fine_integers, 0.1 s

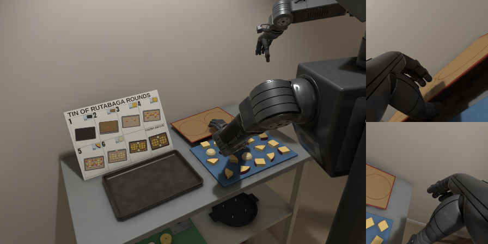R 569 21 428, 0 0 -100, 100 0 0, 81, tips 13 -10 103, 18 89 104, 3 90 105, -11 90 102, -24 88 86. L 671 185 36, 66 27 -70, -65 -26 -72, 36, tips 13 -15 104, 18 -63 105, 3 -64 105, -10 -64 102, -23 -66 92. Base. Camera -452 493 781, 85 -11 -51, -16 -99 -6
56902,2065,42829,-22218,-22207,39,8060,1252,-1035,10329,1775,8898,10427,330,8962,10528,-1056,8990,10218,-2367,8784,8576,67081,18543,3589,-19993,13535,-5658,3582,1286,-1517,10428,1760,-6331,10512,345,-6388,10510,-1042,-6425,10223,-2323,-6566,9201,0,0,0

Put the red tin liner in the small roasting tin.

56891,2079,42834,-22218,-22216,23,8060,1252,-1034,10329,1776,8898,10428,330,8961,10528,-1056,8989,10218,-2367,8783,8577,67156,18591,3624,-19965,13511,-5664,3617,1299,-1495,10430,1757,-6314,10509,344,-6383,10514,-1046,-6451,10220,-2274,-6626,9164,0,0,0
